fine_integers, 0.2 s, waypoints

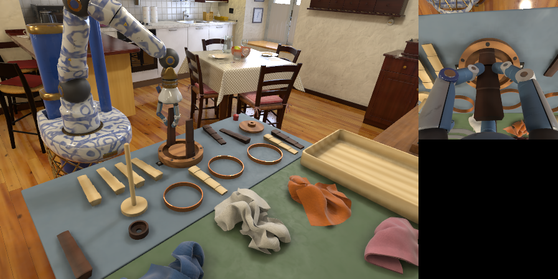R 328 266 125, 3 -2 -100, 54 84 0, 16, tips 0 -16 146, 14 8 147, -15 9 148. Base. Camera 1155 -274 598, -65 59 -49, 66 75 4
32766,26602,12470,8651,29804,-116,1646,0,-1564,14649,1375,785,14749,-1481,876,14759,0,0,0

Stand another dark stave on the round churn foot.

33202,26536,12130,8748,30150,-238,146,0,-1266,14507,814,935,14568,-183,-21,13977,2,1,1
